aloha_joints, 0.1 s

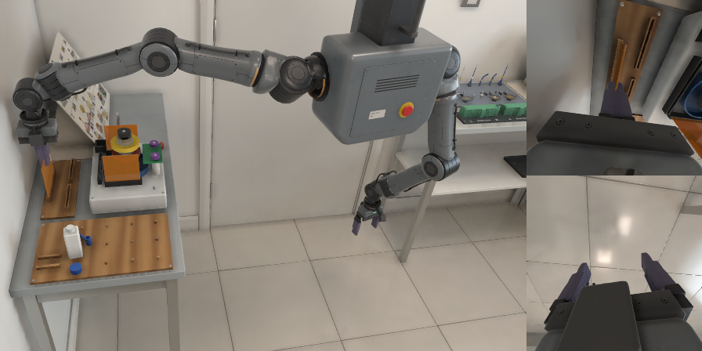R joints -22 10 -9 67 -8 -43 12, 170 -271 378, 0 0 -100, 11 -99 0, 94. L joints -46 113 -37 42 -10 64 -91, 247 884 914, 0 0 -100, -18 -98 0, 2. Torso joints 347. Base. Camera -1006 815 1777, 71 -35 -61, -39 -92 8
[-0.798, 1.980, -0.641, 0.738, -0.182, 1.109, -1.586, 0.02, -0.382, 0.181, -0.165, 1.173, -0.142, -0.758, 0.204, 1.00, 0.347, 0.000, 0.000, 0.000]

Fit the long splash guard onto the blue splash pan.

[-0.635, 2.049, -0.770, 0.821, -0.225, 1.124, -1.615, 0.00, -0.381, 0.181, -0.165, 1.172, -0.142, -0.757, 0.204, 1.00, 0.347, 0.000, 0.000, 0.000]
